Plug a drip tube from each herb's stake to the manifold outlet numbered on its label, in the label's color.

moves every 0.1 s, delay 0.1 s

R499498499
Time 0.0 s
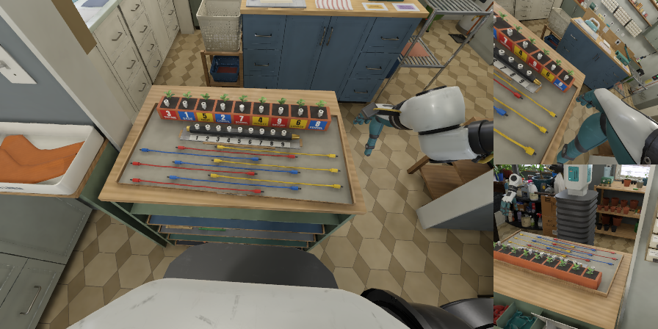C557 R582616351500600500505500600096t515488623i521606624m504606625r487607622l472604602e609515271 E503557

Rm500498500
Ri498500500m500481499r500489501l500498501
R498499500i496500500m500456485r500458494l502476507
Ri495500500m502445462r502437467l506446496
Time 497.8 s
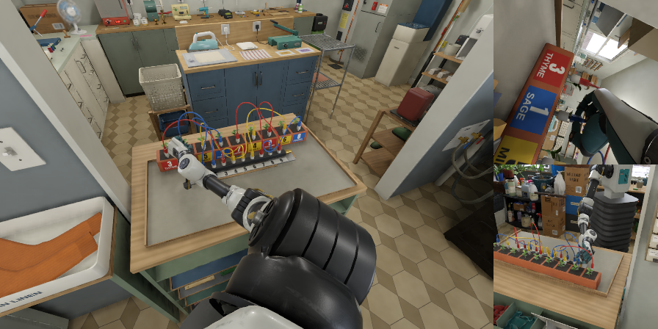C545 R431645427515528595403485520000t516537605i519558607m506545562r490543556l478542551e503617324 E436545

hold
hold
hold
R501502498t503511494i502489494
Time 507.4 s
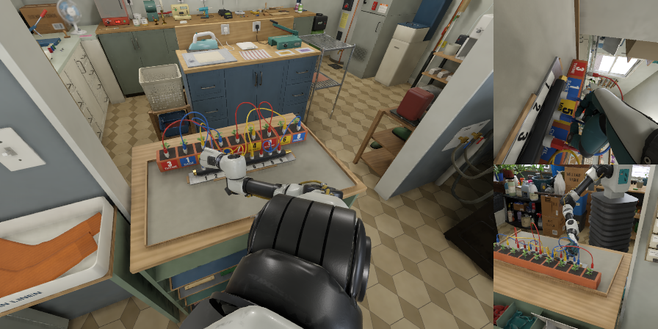C545 R461655414499554584400495502004t518533606i518561608m506543574r490540566l479539560e544610324 E436545

hold
hold
Rt500504500i501496500
hold
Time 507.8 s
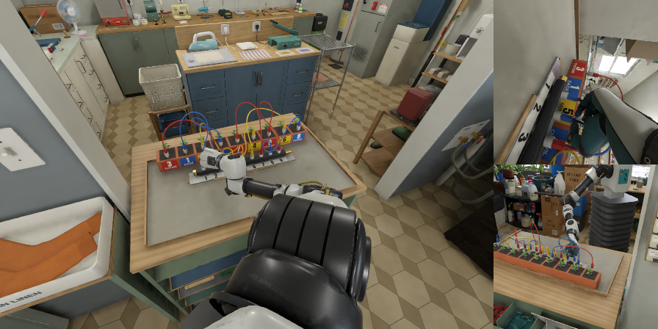C545 R461655414498554584400495502003t518534606i518561607m506543574r490540566l479539560e543610324 E436545

Rt500504500i501496501
Rt500498500i500495500
Rt500497500i500495500
Ri500494500
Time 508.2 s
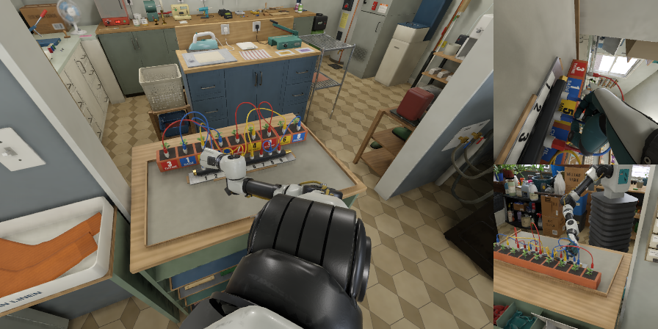C545 R461655414499554584400495502000t517536606i518556608m506543574r490540566l479539560e544610324 E436545

Ri501495499
R501501500i501494499
Rt501503499i501496498
Rt501510496i502492495m500501498r500500498l500500498
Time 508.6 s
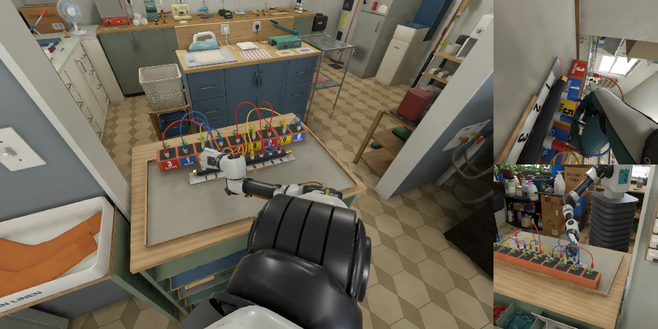C545 R461655414499554584400495502000t517534607i519553609m506543574r490540566l479539560e544611324 E436545

Rt502515492i503487490m500500497r500500497l501500497
Rt502516491i503485489r500500497
Rm500500497r500500497l501501497
R501504500t502516491m500500497r500500497
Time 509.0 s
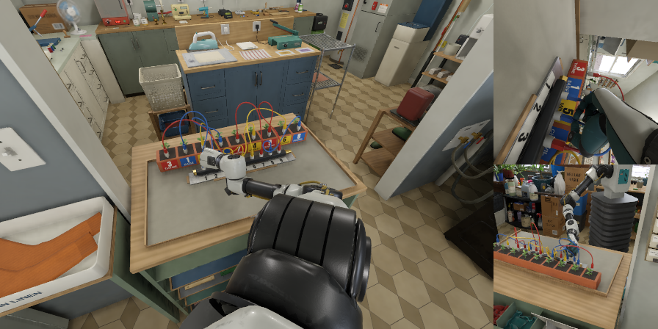C545 R461655414499554584400495502000t517536606i519553608m506543571r490540564l479539557e544610324 E436545

R501507500m500500497r500500497l500500498
R502510499m500500497r500500497l500500498
R503513500
R503516500m500500497r500501497l500501498
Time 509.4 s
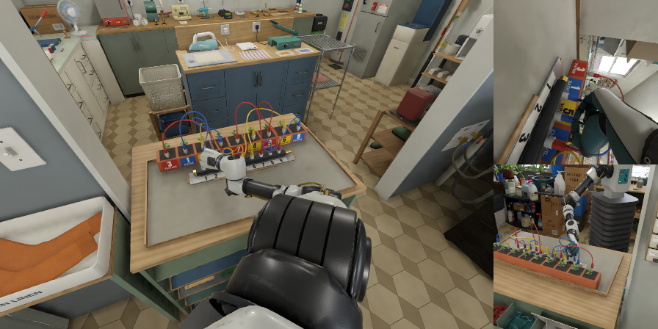C545 R461656415498553585400495501000t517536606i519553608m506543567r490540560l479540554e543611324 E436545

R503518500
R503519501m500500497l500501498
R503518501
R503515501m500501498r500501499l500501499
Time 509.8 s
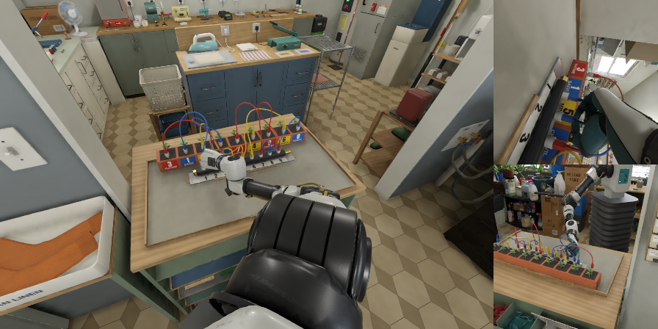C545 R460656416498553585400494501000t517537605i519554608m506543564r490541557l478541552e542612325 E436545

R502511501
R502508501
R501506501m500501500r499501499
hold
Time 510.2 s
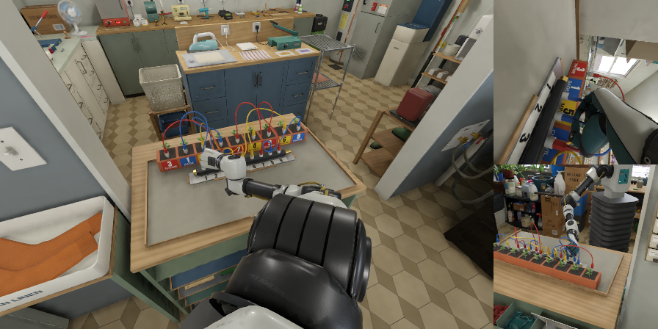C545 R461656415498554584400495501000t517536606i519554608m506544563r490541557l478542551e543611325 E436545

hold
hold
R501503500t503515492r500501500
R501500500t502508497i502492494m500500502r500500501l500499501
R501499501t500494500i499508499m500499505r500499506l501497503
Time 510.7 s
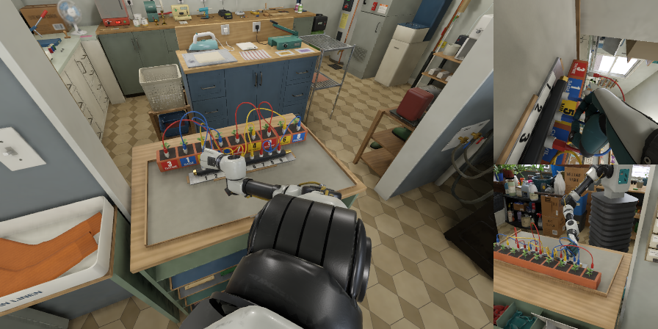C545 R461656414499554584400495502000t517537606i519554608m506545563r490542556l478542551e543611324 E436545

R501499499t500486500i498519499m500497508l501498507
R501498494t499482502i497521500m500499508r500499508
R499495487i497520500m500500507r500499505l500500504
R498493479t500494500i498515500
